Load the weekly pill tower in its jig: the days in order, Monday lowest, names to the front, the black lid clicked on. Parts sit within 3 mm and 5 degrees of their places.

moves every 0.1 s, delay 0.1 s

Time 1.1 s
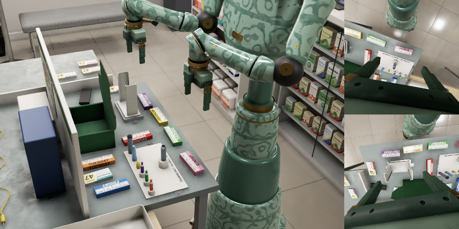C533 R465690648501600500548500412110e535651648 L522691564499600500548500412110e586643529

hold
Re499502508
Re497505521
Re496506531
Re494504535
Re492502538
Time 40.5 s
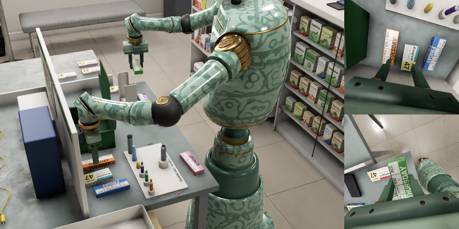C533 R460730703500600500597500525039e521688739 L430739549500600500537500407054e495671519

L488513520
L492517514
L496520508
L498522504
L500521501
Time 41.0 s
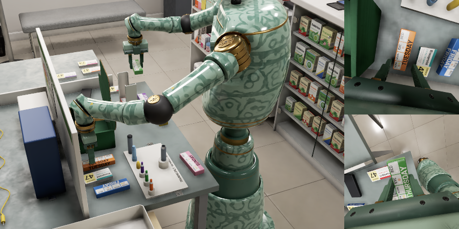C533 R460730703500600500597500525039e521688739 L426748555500600500537500407054e490677527

L500517500
L501512500
L501507500
hold
hold
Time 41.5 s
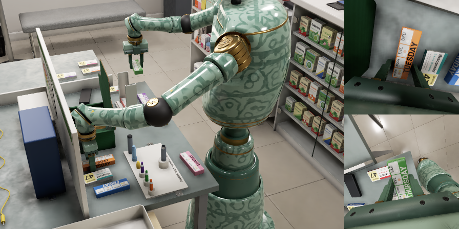C533 R460730703500600500597500525039e521688739 L426755555500600500537500407054e490680529

hold
hold
hold
L500498500
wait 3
L501500500500500500460
L501500500500500500460
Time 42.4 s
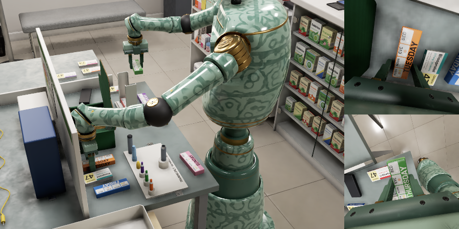C533 R460730703500600500597500525039e521688739 L426755555500600500537500407054e490679529

L501499500500500500460
L500499500500500500490
L500499500500500500490
L500500500500500500490
hold
L501499500
L501499501500503500500
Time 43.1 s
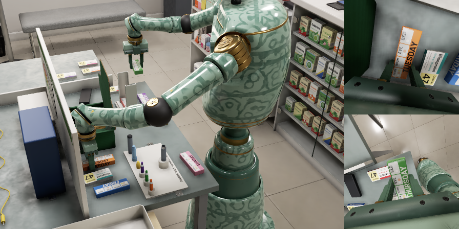C533 R460730703500600500597500525039e521688739 L426755555500600500537500407039e490679529

L500500502500509500500
L499500505500514500500
L499499506500517500500
L499499506500519500500
L499500506500520500500
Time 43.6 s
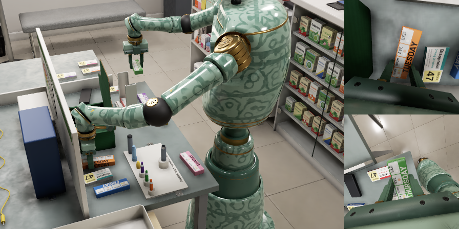C533 R460730703500600500597500525039e521688739 L425755557500600500516500401039e490680530

L500500505500518500500
L500499504500515500500
L500499503500510500500
hold
hold
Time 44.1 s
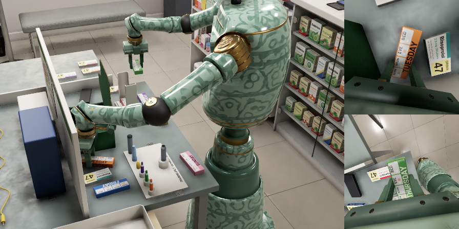C533 R460730703500600500597500525039e521688739 L425755560500600500489500401039e489680532

hold
L501500500500500500515
hold
hold
hold
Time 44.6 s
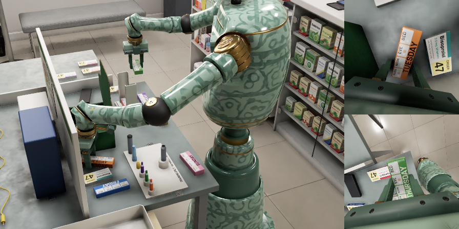C533 R460730703500600500597500525039e521688739 L425755560500600500489500401054e489681532

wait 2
L505499499e502496494
L513499498
L518499498500501500500
L519500499
L514500499
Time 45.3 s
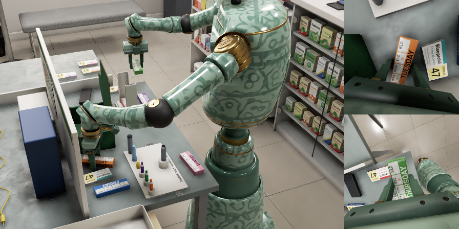C533 R460730703500600500597500525039e521688739 L432755559500600500488500401054e492679525

hold
hold
L500499501
hold
L501499500500501500460
L501499500500500500460
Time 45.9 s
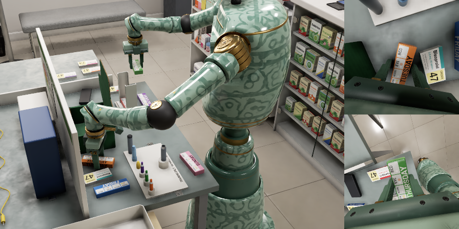C533 R460730703500600500597500525039e521688739 L433755559500600500488500401051e493679524

L500500500500500500461
hold
hold
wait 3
L501495500
L501486500
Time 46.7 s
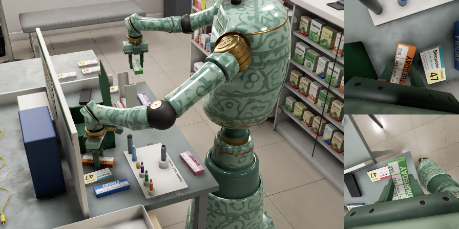C533 R460730703500600500597500525039e521688739 L433755559500600500487500401039e493679524

L501474499
L501464496
L505458486500502500500
L511457470500505500500
L517458459501509500500
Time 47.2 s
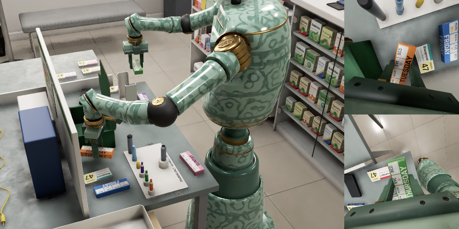C533 R460730703500600499597500525039e521688739 L435738555499600500485500401039e497670515

L523459457501512499500
L532462467500520499500
L542465486500530499500
L551470503500537499500
L554475516500540499500
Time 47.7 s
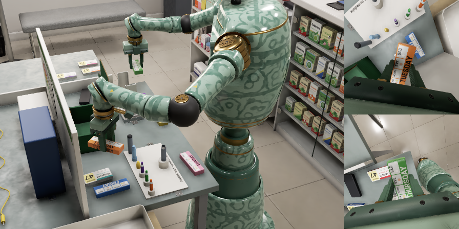C533 R460730703500600500597500525039e521688739 L451718540499600500450500414039e515659500

L553478523500542499500
L549480526500542499500
L543482528500542499500
L537485531500542498500
L529487534500542499500
